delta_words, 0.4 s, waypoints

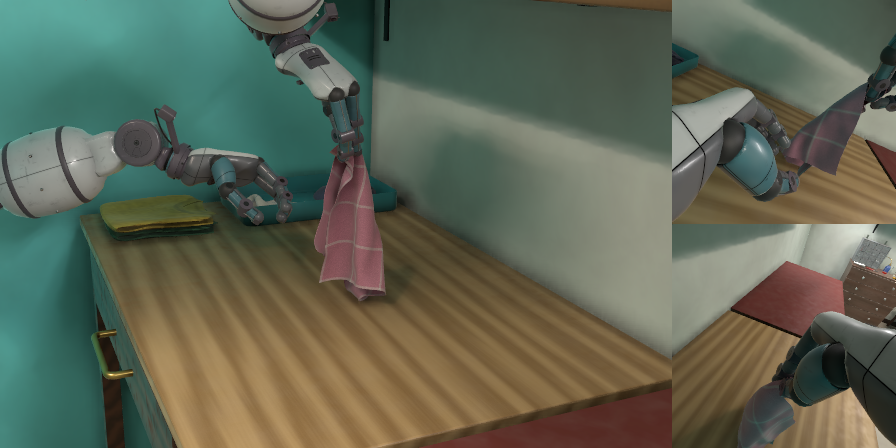R 24 281 1281, 27 96 9, 42 -3 -91, 0, tips 17 53 153, 30 61 154, 6 65 155. L -108 407 1348, 58 53 -62, -73 1 -68, 37, tips 22 -29 153, 30 -87 154, 6 -86 155. Base. Camera 543, 0 30 95, 100 -1 0

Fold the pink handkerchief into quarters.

R right 8 down 6 away 8 tipaway 1 tipright 1 open 1t509536482i498475488m501488494 L right 0 open 1t500500500i500499500 B500500500
